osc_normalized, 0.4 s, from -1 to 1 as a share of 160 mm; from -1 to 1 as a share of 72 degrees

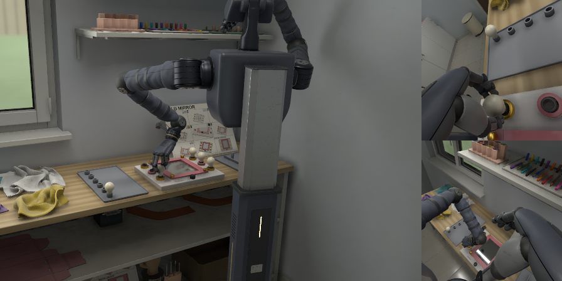R 288 -29 1459, -33 38 -87, 76 65 0, 96, tips 15 -12 123, 21 106 124, 4 106 125, -13 107 122, -28 104 102. L 334 268 837, 0 0 -100, 63 -78 0, 31, tips 15 -23 124, 24 -69 125, 6 -70 125, -10 -42 57, -22 -41 52. Base. Camera -1414 618 1503, 91 -30 -28, -30 -95 5

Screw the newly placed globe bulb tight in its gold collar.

[0.000, 0.000, 0.000, 0.000, 0.000, 0.000, -1.00, 0.000, 0.000, 0.000, 0.000, 0.000, 0.000, 0.000, 0.000, 0.000, 0.000, 0.000, 0.000, 0.000, 0.000, 0.000, -0.002, 0.002, -0.002, -0.003, -0.001, 0.351, 0.20, 0.007, 0.055, 0.007, 0.004, -0.039, 0.006, 0.000, -0.044, 0.009, 0.005, 0.004, 0.009, -0.001, 0.003, 0.008, 0.000, 0.000, 0.000]
